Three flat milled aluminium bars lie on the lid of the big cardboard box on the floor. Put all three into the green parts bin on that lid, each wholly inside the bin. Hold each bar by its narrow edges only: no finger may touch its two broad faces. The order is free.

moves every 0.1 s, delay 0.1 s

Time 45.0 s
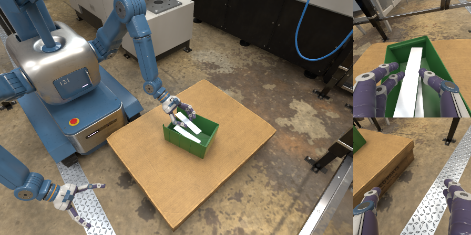C551 R417713307574566493479513403126t500425646i512574647m488574647e340605339 L511696396568559457435522427034t500522647i512464647m488478650e452588452

L499536501
L499525501
L499517501
L499510500
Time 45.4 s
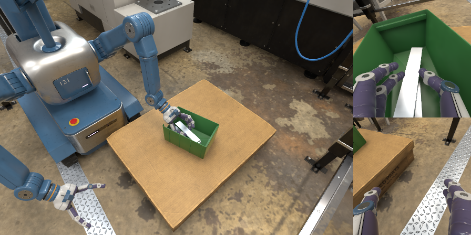C551 R417713307574567493479513403126t500425646i512574647m488574647e340605339 L511713396568559457435522427034t500522647i512464647m488478650e459600443

L499507500
hold
hold
hold
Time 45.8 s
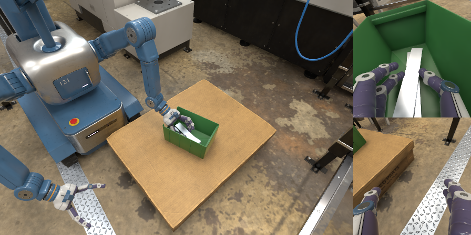C551 R417713307574567493479513403126t500425646i512574647m488574647e340605339 L511717396568559457435522427034t500522647i512464647m488478650e460603441

Lt500496499m500507498
Lt500499500m500501500
L499498500t500502500i500498500m500498500
L499497500t500504500i500495500m500496500
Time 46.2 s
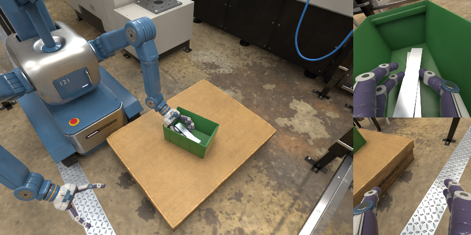C551 R417713307574567493479513403126t500425646i512574647m488574647e340605339 L511717396568559457435522427035t500523648i512464647m488477651e460603441

Lt500513498i500489500m500487497
Lt500511498i500493500m500487496
Lt500506498i500499500m500493497
Lt500500499i500505500m500499498
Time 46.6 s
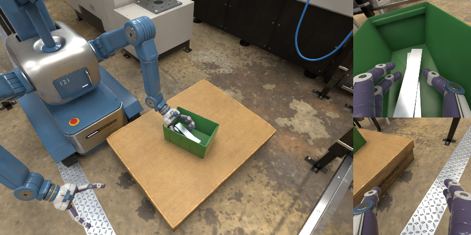C551 R417713307574567493479513403126t500425646i512574647m488574647e340605339 L511716396568559457435522427054t500533646i512456647m488468649e459603441

Li500508500m500503500
Li500510500m500503500
Lt500499500i500509500m500502500
L500498500t500503500i500502500m500497500
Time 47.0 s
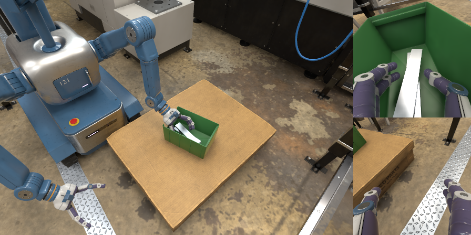C551 R417713307574567493479513403126t500425646i512574647m488574647e340605339 L511716396568559457435522427051t500533646i512463647m488468647e459603441

L500492500
L500484500
L500474500
L500465500
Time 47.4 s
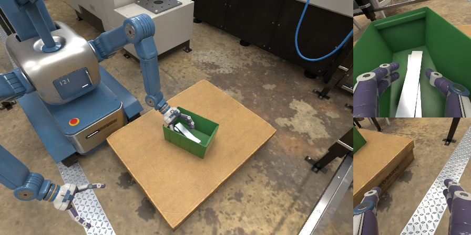C551 R417713307574567493479513403126t500425646i512574647m488574647e340605339 L511713396568559457435522427053t500535645i512466647m488466647e458600443

L498457501501499499500
L497451501
L494450502501499500500
L492449502
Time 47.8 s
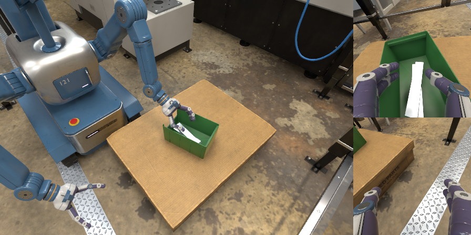C551 R417713307574566493479513403126t500425646i512574647m488574647e340605339 L511695396569558458436523427054t500536645i512465647m488465647e450587451

L492450501500499500500
L492453501499500500500
L493461500499500498500
L495471500499500498500
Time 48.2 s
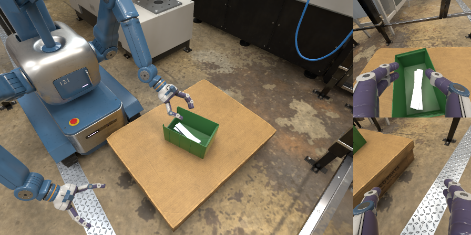C551 R417713307574566493479513403126t500425646i512574647m488574647e340605339 L508674397569559458436523426054t500536645i512465647m488465647e436574462

L497485500499500499500
hold
L499500500
L499500500500500499500
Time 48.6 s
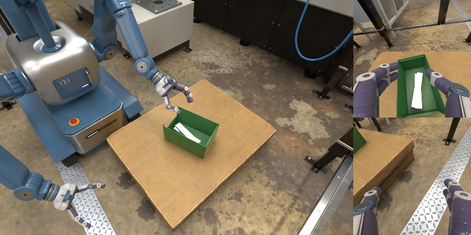C551 R417713307574567493479513403126t500425646i512574647m488574647e340605339 L507666397570557457437523426054t500536645i512465647m488465647e430571466

hold
hold
hold
hold
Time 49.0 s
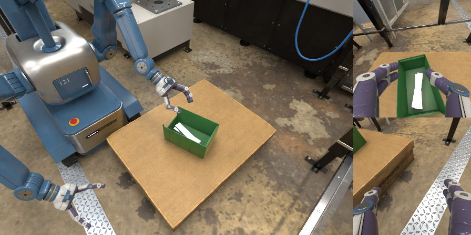C551 R417713307574567493479513403126t500425646i512574647m488574647e340605339 L507666397571556457437523426054t500536645i512465647m488465647e430571465

hold
L499501499
hold
hold
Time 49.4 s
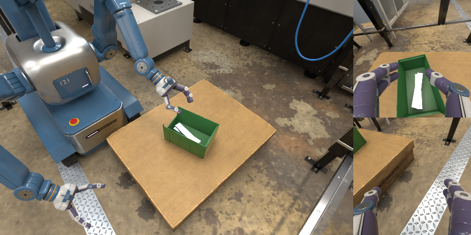C551 R417713307574567493479513403126t500425646i512574647m488574647e340605339 L507666397571556457437523426054t500536645i512465647m488465647e430571465

hold
hold
hold
hold
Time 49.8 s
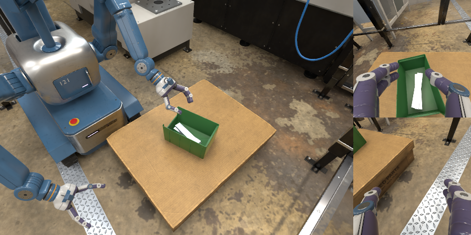C551 R417713307574567493479513403126t500425646i512574647m488574647e340605339 L507666397571556457437523426054t500536645i512465647m488465647e430571465

hold
hold
hold
hold
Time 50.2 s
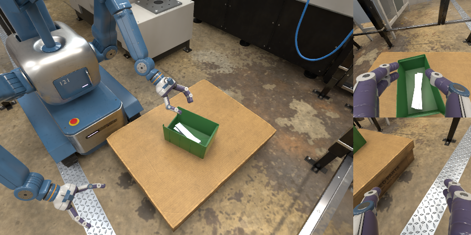C551 R417713307574567493479513403126t500425646i512574647m488574647e340605339 L507666397571556457437523426054t500536645i512465647m488465647e430571465

hold
hold
hold
hold
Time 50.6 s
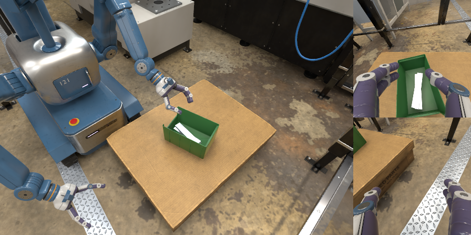C551 R417713307574567493479513403126t500425646i512574647m488574647e340605339 L507666397571556457437523426054t500536645i512465647m488465647e430571465

hold
hold
hold
hold
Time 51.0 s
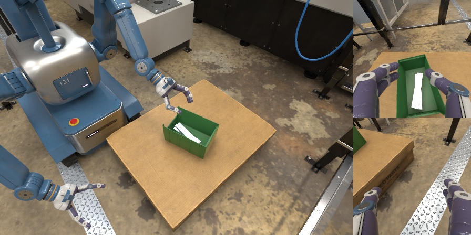C551 R417713307574567493479513403126t500425646i512574647m488574647e340605339 L507666397571556457437523426054t500536645i512465647m488465647e430571465

done
